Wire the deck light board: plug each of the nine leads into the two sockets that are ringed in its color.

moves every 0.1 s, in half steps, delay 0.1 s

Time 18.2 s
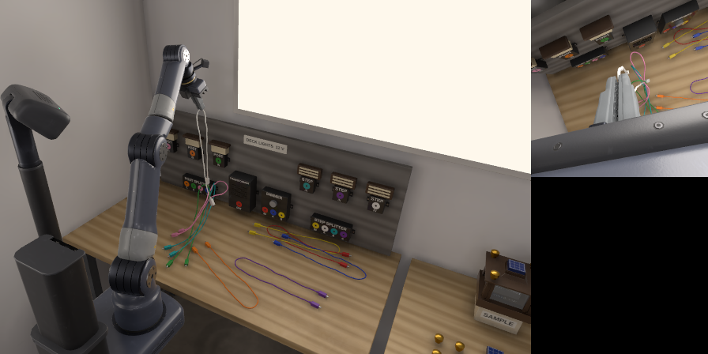C530 R442633598526588539583500444002e414634512

hold
hold
hold
hold
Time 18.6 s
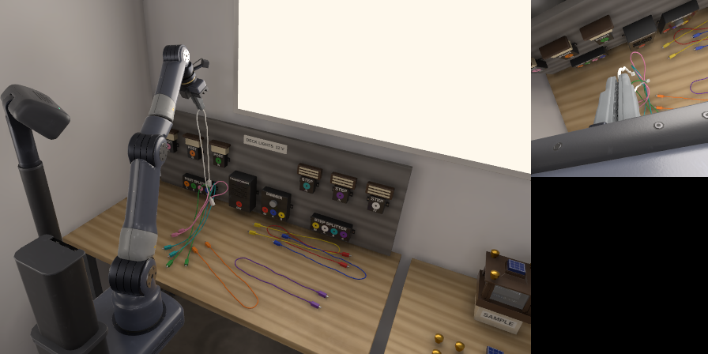C530 R442633598526588539583500444002e414634512

hold
hold
hold
hold
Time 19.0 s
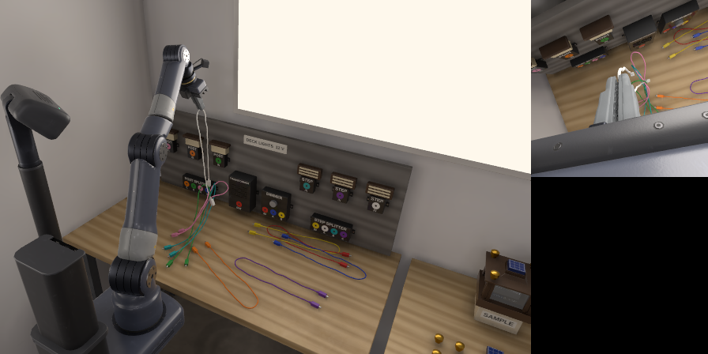C530 R442633598526588539583500444002e414634512

hold
hold
hold
hold
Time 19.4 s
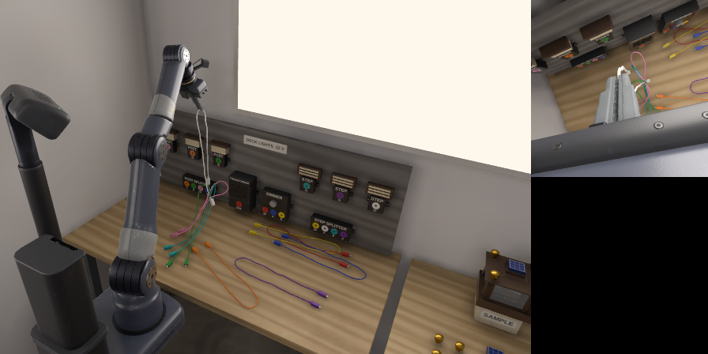C530 R442633598526588539583500444002e414634512

hold
hold
hold
hold
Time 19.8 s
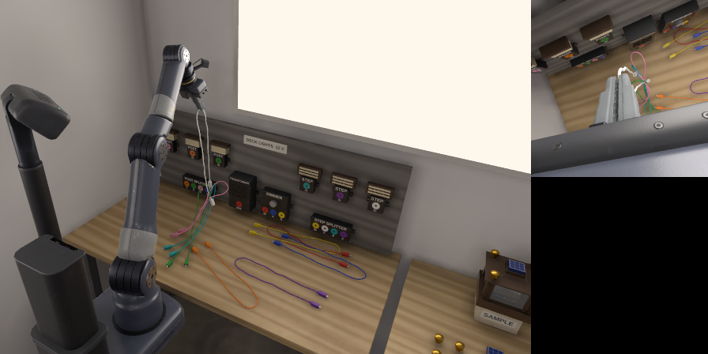C530 R442633598526588539583500444002e414634512

hold
hold
hold
hold
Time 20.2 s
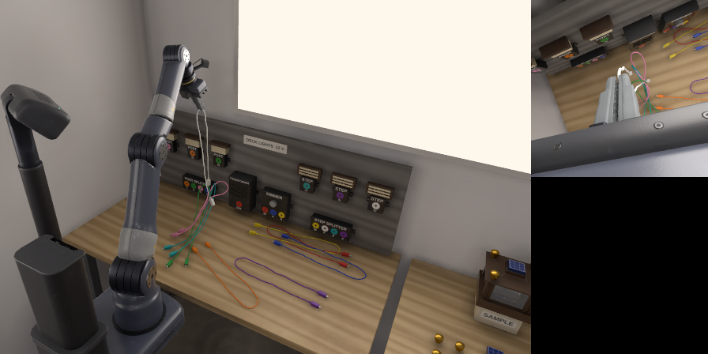C530 R442633598526588539583500444002e414634512

hold
hold
hold
hold
